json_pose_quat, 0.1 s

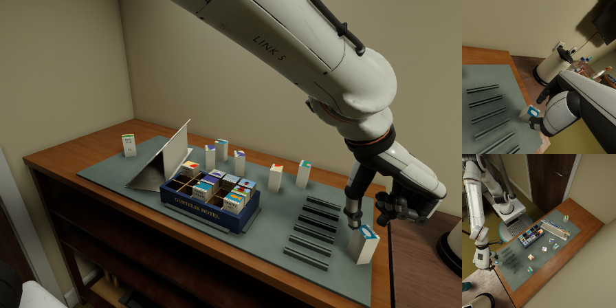R 546 -353 112, 0 0 -100, 61 -79 0, 22, tips 21 36 176, 22 97 178, 9 61 105, -14 57 94, -30 56 84. Base. Camera 80 -277 436, 79 40 -46, 47 -88 5
{"arm": {"position": [0.546, -0.353, 0.112], "rotation": [0.001, 0.946, 0.325, 0.002], "gripper": 0.022, "thumb": [0.021, 0.036, 0.176], "index": [0.022, 0.097, 0.178], "middle": [0.009, 0.061, 0.105], "ring": [-0.014, 0.057, 0.094], "little": [-0.030, 0.056, 0.084]}, "base": [0.000, 0.000, 0.000]}

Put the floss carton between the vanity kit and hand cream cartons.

{"arm": {"position": [0.545, -0.355, 0.096], "rotation": [0.001, 0.946, 0.325, -0.002], "middle": [0.009, 0.062, 0.105]}}
